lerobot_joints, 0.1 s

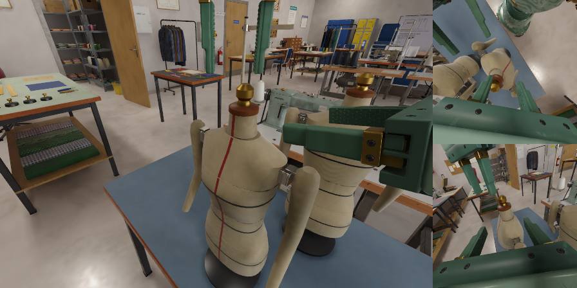R joints 114 39 -68 134 -129 55 38, 419 36 487, 44 86 -26, 89 -46 0, 78. L joints 161 26 -109 80 -93 138 -154, 433 151 542, 1 0 -100, -42 91 -1, 50. Torso joints 237. Base. Head 29 30. Camera 190 43 575, 76 42 -50, 48 -88 0
{"right_j1.pos": 114.5, "right_j2.pos": 39.3, "right_j3.pos": -67.8, "right_j4.pos": 133.7, "right_j5.pos": -129.2, "right_j6.pos": 54.8, "right_j7.pos": 38.4, "right_grip.pos": 71, "left_j1.pos": 161.1, "left_j2.pos": 26.2, "left_j3.pos": -108.7, "left_j4.pos": 80.4, "left_j5.pos": -93.2, "left_j6.pos": 138.2, "left_j7.pos": -154.2, "left_grip.pos": 46, "t1.pos": 236.7, "forward.pos": 0.0, "left.pos": 0.0, "turn_left.pos": 0.0, "pan.pos": 28.8, "tilt.pos": 30.1}

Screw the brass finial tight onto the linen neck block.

{"right_j1.pos": 116.8, "right_j2.pos": 47.6, "right_j3.pos": -63.0, "right_j4.pos": 137.1, "right_j5.pos": -117.6, "right_j6.pos": 54.8, "right_j7.pos": 33.0, "right_grip.pos": 71, "left_j1.pos": 160.2, "left_j2.pos": 32.9, "left_j3.pos": -102.0, "left_j4.pos": 94.2, "left_j5.pos": -91.0, "left_j6.pos": 135.5, "left_j7.pos": -135.1, "left_grip.pos": 46, "t1.pos": 237.1, "forward.pos": 0.0, "left.pos": 0.0, "turn_left.pos": 0.0, "pan.pos": 28.8, "tilt.pos": 30.1}
